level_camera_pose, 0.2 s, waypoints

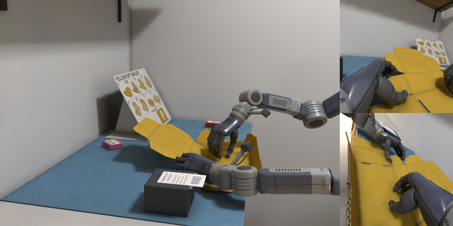R 196 412 1222, -12 99 -9, -79 -15 -59, 30, tips 16 25 124, 21 69 126, 4 70 125, -13 70 122, -27 72 109. L 79 409 1075, -13 52 85, 87 47 -15, 57, tips 23 -13 123, 21 -85 125, 4 -85 125, -12 -85 122, -28 -87 109. Base. Camera 1253, 0 21 98, 100 -1 0
R549603555488599491421485441030t500500500i500500500m500500500r500500500l500500500 L520602519487552585587547485057t500500500i500500500m500500500r500500500l500500500 B500500500

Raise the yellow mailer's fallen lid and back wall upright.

R551607554489599492421486441030t499499500 L520594515485553584586548485064t468508495l500499500
